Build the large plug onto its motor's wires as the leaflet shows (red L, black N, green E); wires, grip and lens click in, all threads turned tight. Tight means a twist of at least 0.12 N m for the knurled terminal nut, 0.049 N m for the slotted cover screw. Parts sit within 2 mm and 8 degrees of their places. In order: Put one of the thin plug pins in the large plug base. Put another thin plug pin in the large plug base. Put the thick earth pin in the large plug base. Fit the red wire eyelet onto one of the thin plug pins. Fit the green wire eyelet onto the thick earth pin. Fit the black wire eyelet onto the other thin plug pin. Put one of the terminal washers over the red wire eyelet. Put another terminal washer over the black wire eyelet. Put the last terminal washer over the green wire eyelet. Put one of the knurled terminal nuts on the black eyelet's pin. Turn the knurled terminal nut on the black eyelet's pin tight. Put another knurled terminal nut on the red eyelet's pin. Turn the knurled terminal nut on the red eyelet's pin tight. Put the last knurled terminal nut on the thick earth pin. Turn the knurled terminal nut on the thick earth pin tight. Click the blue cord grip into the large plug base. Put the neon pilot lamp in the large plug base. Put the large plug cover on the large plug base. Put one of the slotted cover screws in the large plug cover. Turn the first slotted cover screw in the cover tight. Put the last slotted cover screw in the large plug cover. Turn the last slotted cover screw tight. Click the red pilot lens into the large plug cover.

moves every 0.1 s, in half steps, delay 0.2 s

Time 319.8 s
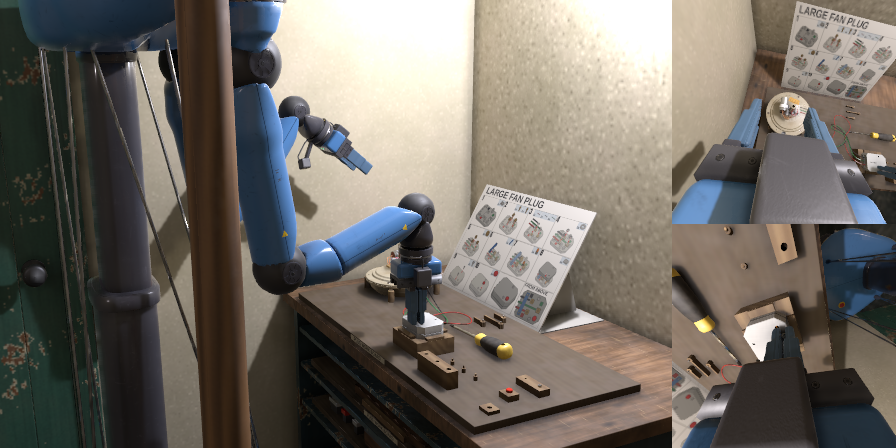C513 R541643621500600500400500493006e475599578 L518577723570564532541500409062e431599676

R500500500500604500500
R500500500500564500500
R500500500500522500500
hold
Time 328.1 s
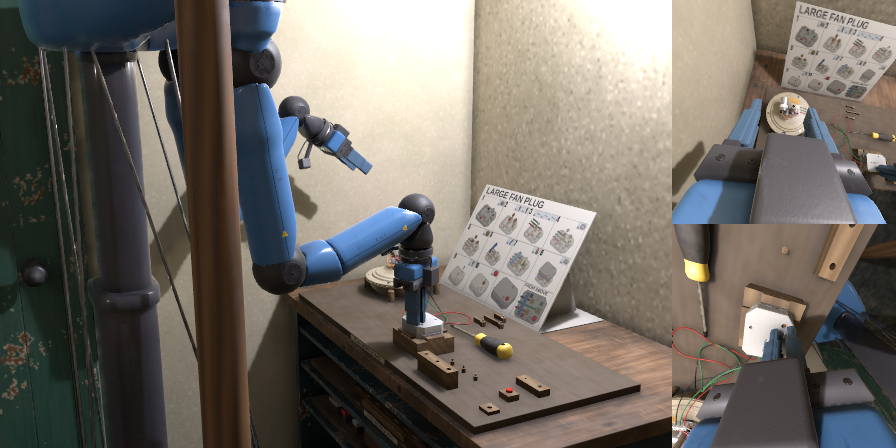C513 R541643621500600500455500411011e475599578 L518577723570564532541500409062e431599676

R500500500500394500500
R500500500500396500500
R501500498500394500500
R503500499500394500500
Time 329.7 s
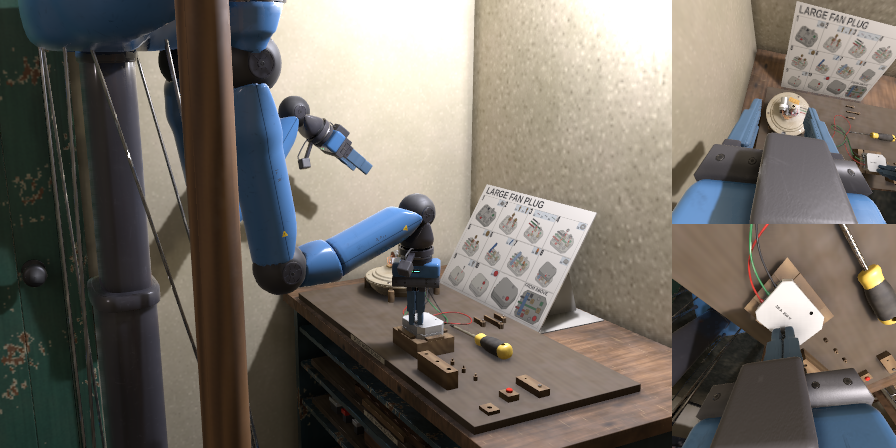C513 R541643620500600500598500478006e475599578 L518577723570564532541500409062e431599676

R500500500500606500500
R500500500500606500500
R500500500500606500500
R500500500500606500500
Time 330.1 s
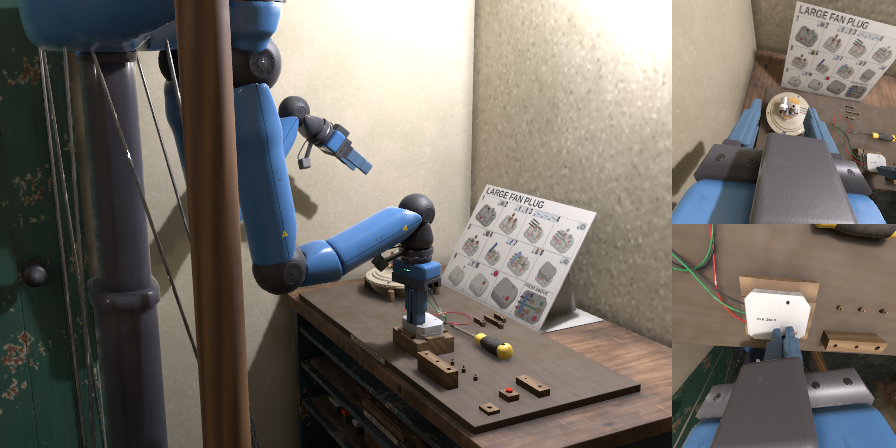C513 R541643620500600500546500411006e475599578 L518577723570564532541500409062e431599676

R499500502500606500500
R499500502500606500500
R499500502502604501500
R499500502503606499500
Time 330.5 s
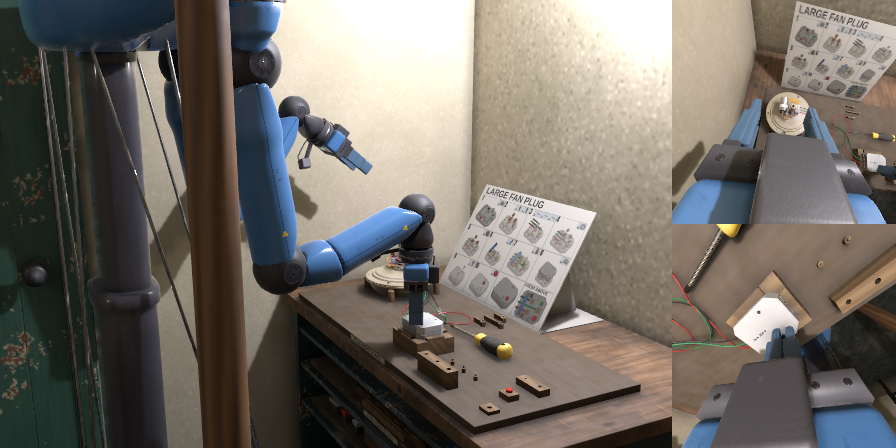C513 R541643620500600499468499405006e475599578 L518577723570564532541500409062e431599676

R502500501501606498500
R502500501500606500500
R502500501500606500500
R502500501500606500500
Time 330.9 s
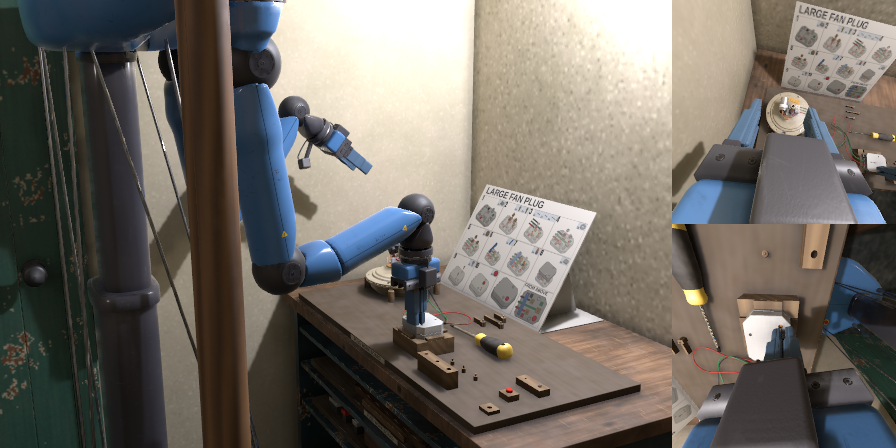C513 R541643620500600500414500448006e475599578 L518577723570564532541500409062e431599676

R502500501500606500500
R500500500500606500500
R500500500501582498500
R500500500501538498500
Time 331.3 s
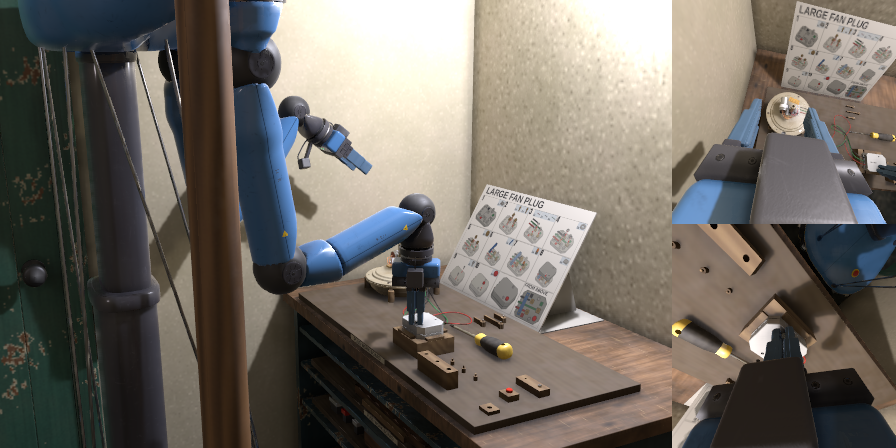C513 R541643621500600500407500536006e475599578 L518577723570564532541500409062e431599676

hold
hold
R500500500500500500510
R500500500500500500505
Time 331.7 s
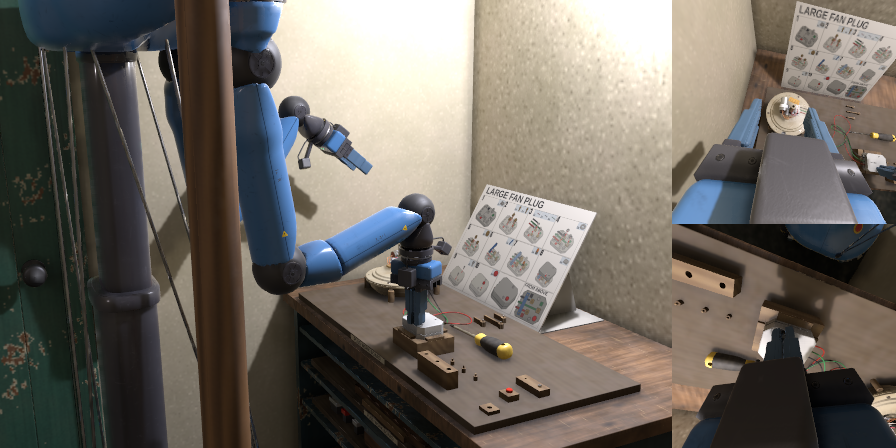C513 R541643621500600500420500560006e475599578 L518577723570564532541500409062e431599676

hold
hold
hold
hold
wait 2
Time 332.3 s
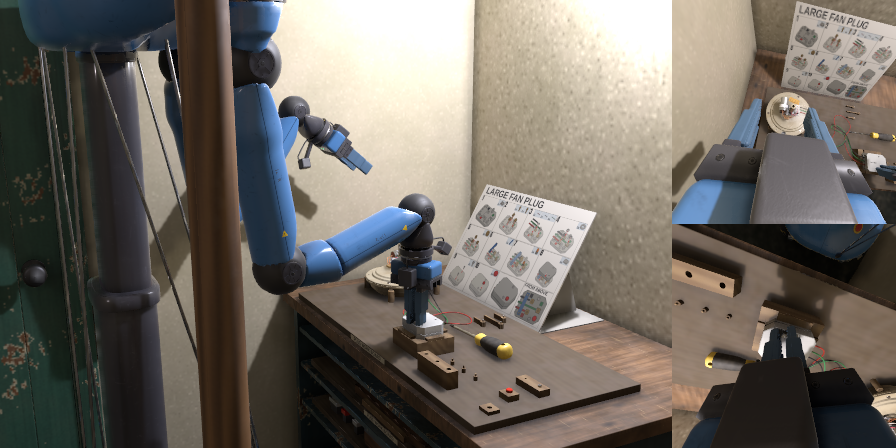C513 R541643621500600500420500560011e475599578 L518577723570564532541500409062e431599676

R498500499500452500500
R498500499500402500500
R500500500500386500500
R500500500500386500500
R500500500500388500500
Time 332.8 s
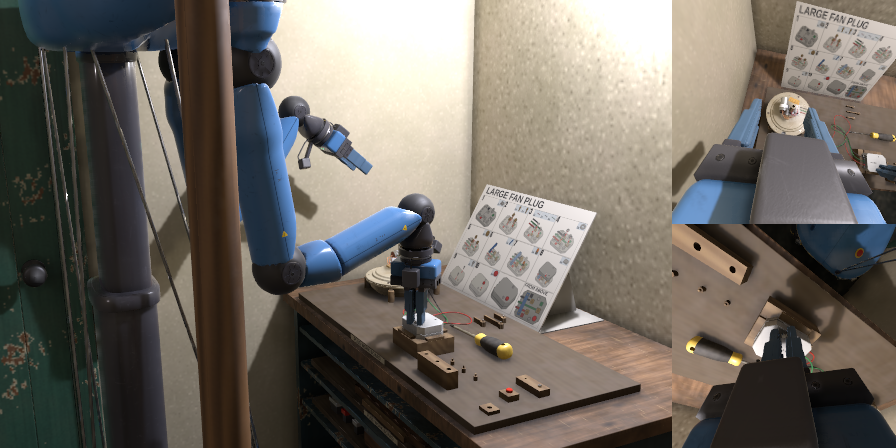C513 R541643621500600500401500516011e475599578 L518577723570564532541500409062e431599676

R500500500498388499500
R501500498498386499500
R502500501500386500500
R500500500500386500500
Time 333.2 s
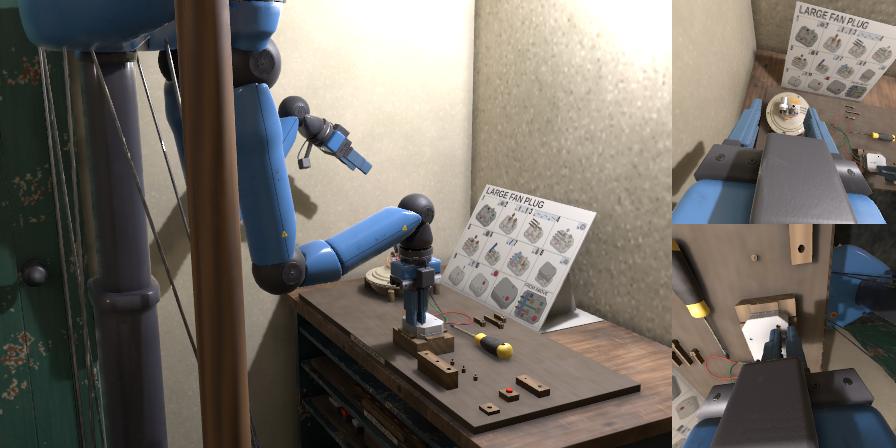C513 R541643621501600500423500436011e475599578 L518577723570564532541500409062e431599676

R500500500500386500500
R500500500500386500500
R500500500500386500500
R501500498498386499500
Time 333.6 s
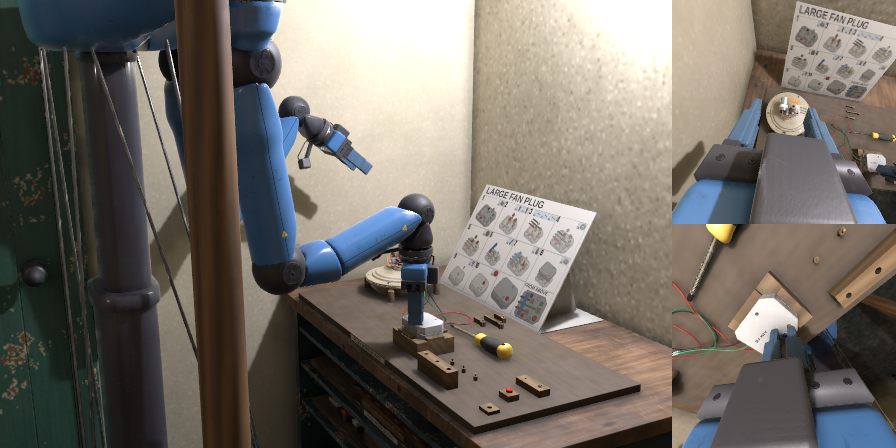C513 R541643621500600500500500400011e475599578 L518577723570564532541500409062e431599676

R501500498498386499500
R500500500500384500500
R500500500500386500500
R500500500500386500500
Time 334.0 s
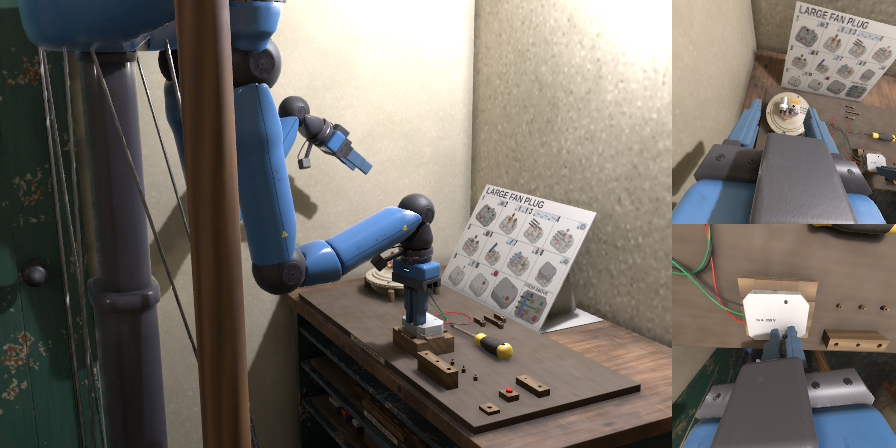C513 R541643620500600500577500436011e475599578 L518578723570564532541500409062e431599676

R500500500500394500489
R500500500500434500500
hold
R500500500498496499500
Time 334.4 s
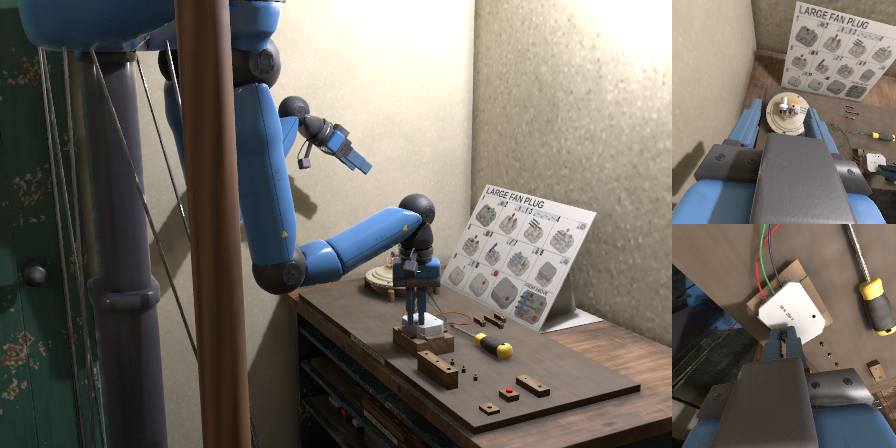C513 R541643620500600500599500510011e475599578 L518577723570564532541500409062e431599676

hold
hold
R500500500500508500500
R500500500502550501500
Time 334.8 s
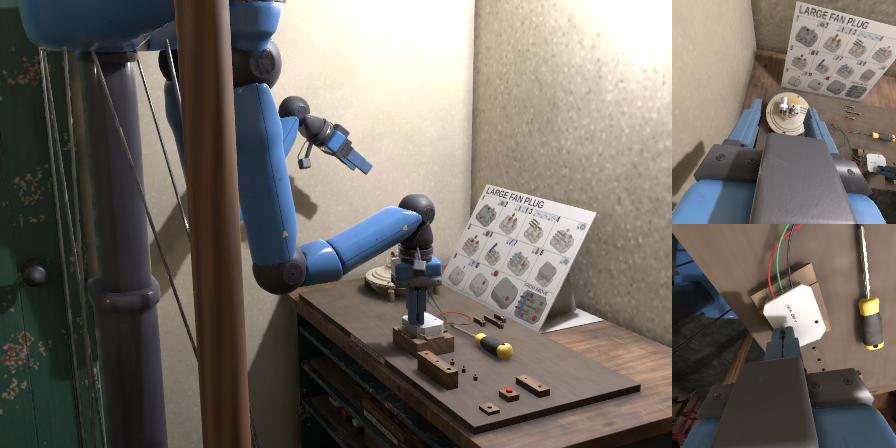C513 R541643620500600500599500515006e475599578 L518578723570564532541500409062e431599676

R500500500502592501500
R500500500500610500500
R500500500500614500500
R500500500500614500500
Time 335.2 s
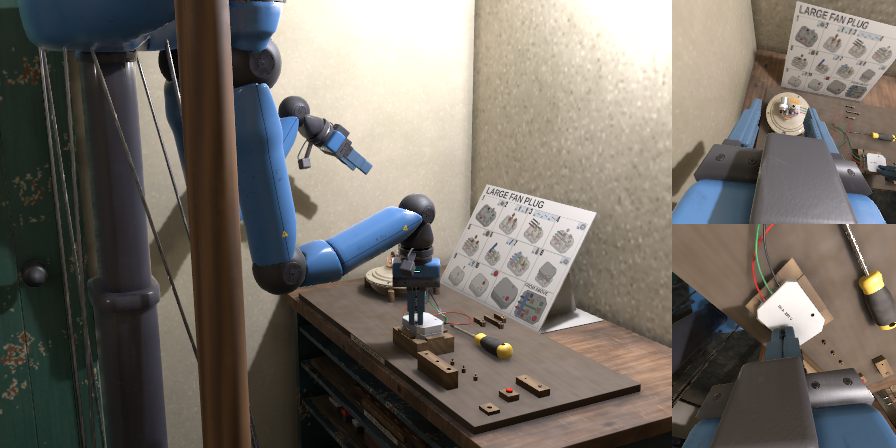C513 R541643620500600500595500468006e475599578 L518577723570564532541500409062e431599676

R500500500500614500500
R500500500500616500500
R500500500500614500500
R500500500500614500500
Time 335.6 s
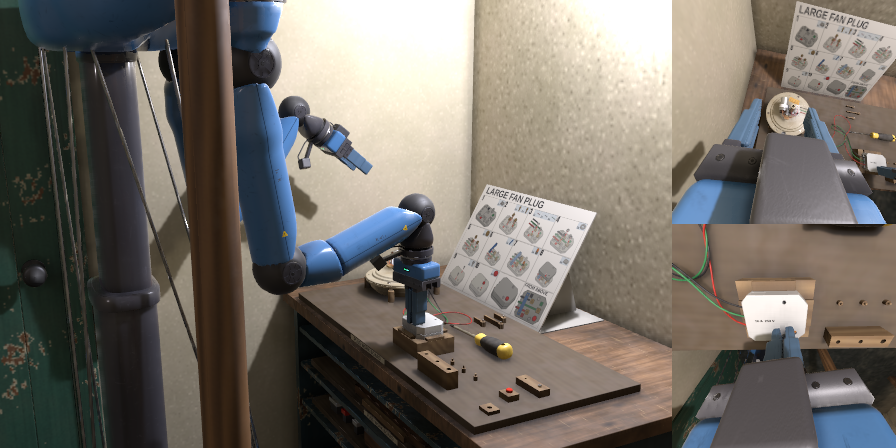C513 R541643620500600500537500407006e475599578 L518577723570564532541500409062e431599676

R499500502500614500500
R499500502500614500500
R499500502503614499500
R502500501503616499500
